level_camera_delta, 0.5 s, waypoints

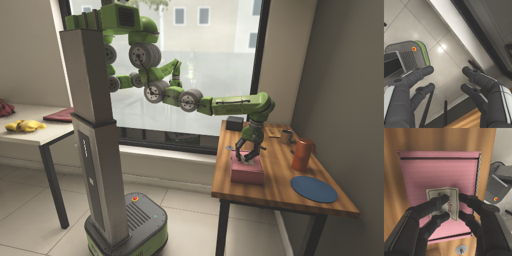R 253 431 781, -15 99 2, -97 -16 16, 15, tips 19 -5 145, 18 26 149, -18 24 149, -18 -4 145. L -114 329 1480, 0 100 0, 80 0 60, 50, tips 18 33 147, 18 -34 147, -18 -33 147, -18 33 147. Base. Camera 1308, 1 35 94, 100 -3 0

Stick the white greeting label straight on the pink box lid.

R499504500502499508510t500499501i500509500m500508500r500498500 L500500500t500500501i500500500m500500500r500500500 B500500500
